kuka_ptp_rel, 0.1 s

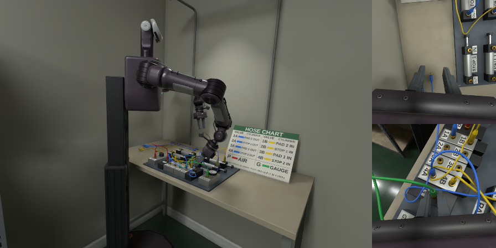R joints 78 25 -118 82 -65 28 -16, 347 -105 941, -55 18 -81, 31 95 0, 12. L joints 74 74 -83 100 -69 2 -123, 474 342 1068, 14 -22 -97, -85 -53 0, 34. Torso joints 913. Base. Camera 113 -1111 1339, 15 97 -16, 99 -15 4

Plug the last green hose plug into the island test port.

R: PTP_REL {A1 -0.25, A2 -0.22, A3 -0.11, A4 -0.43, A5 0.15, A6 0.00, A7 -0.17}
R: GRIP(0.4)
